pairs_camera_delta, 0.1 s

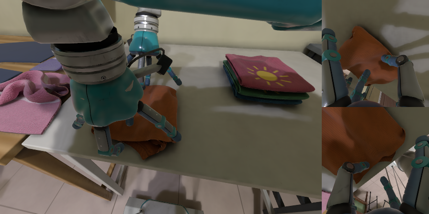R -66 47 220, -1 69 72, -15 71 -69, 38, tips 0 -26 123, 94 0 110, 0 25 123, -89 0 114. L -45 -68 347, -7 93 36, 13 -35 93, 38, tips 0 26 123, 94 0 110, 0 -25 123, -96 0 109. Base. Head 9 46. Camera 243, 0 -70 -72

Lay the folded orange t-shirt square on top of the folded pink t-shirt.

R: position x=+1 y=-6 z=-7 grip=+3 thumb thumb_x=+0 thumb_y=-1 thumb_z=+0 index index_x=+2 index_y=+0 index_z=-2 middle middle_x=+0 middle_y=+2 middle_z=+0 ring ring_x=-4 ring_y=+0 ring_z=-3 | L: position x=+0 y=-6 z=-5 rotation rx=+0.7 ry=-0.5 rz=-0.5 grip=+3 thumb thumb_x=+0 thumb_y=+1 thumb_z=+0 index index_x=+2 index_y=+0 index_z=-2 middle middle_x=+0 middle_y=-1 middle_z=+0 ring ring_x=-1 ring_y=+0 ring_z=-1 | base forward=+0 left=+0 turn_left=+0.0
